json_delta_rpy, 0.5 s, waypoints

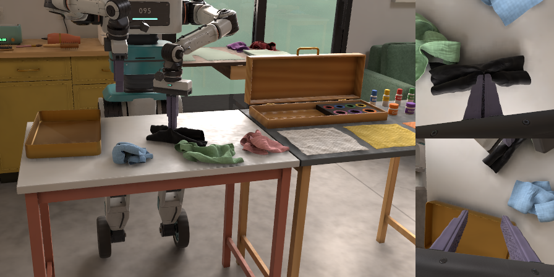R 517 -149 227, -26 0 -97, 97 -2 -26, 65. L 519 37 67, 0 0 -100, -58 -82 0, 2. Base. Camera 2111 -300 618, -90 27 -35, 27 96 3

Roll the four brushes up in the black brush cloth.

{"right": {"position": {"x": 0.0, "y": -0.1, "z": -0.1}}, "left": {"position": {"x": 10.6, "y": -8.0, "z": -9.6}, "rotation": {"roll": 0.0, "pitch": -0.2, "yaw": 0.0}, "grip": 0.00}}
